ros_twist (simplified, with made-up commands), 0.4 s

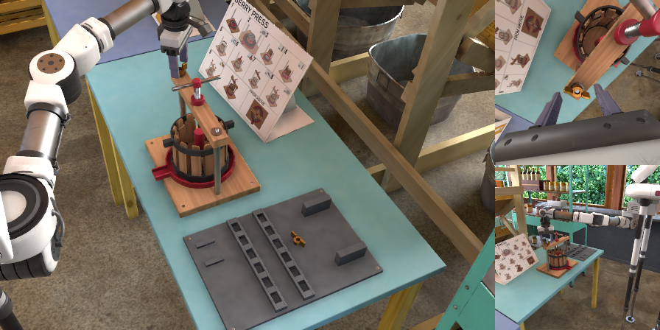R 691 505 264, 1 0 -100, -62 -79 0, 61. Base. Camera 339 -625 1135, 31 61 -73, 91 -42 3

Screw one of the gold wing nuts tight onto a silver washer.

twist: {linear: {x: 0.000, y: 0.000, z: 0.000}, angular: {x: 0.00, y: 0.00, z: 0.00}}
gripper: {position: 0.031}
cmd_vel: {linear: {x: 0.000, y: 0.000}, angular: {z: 0.000}}
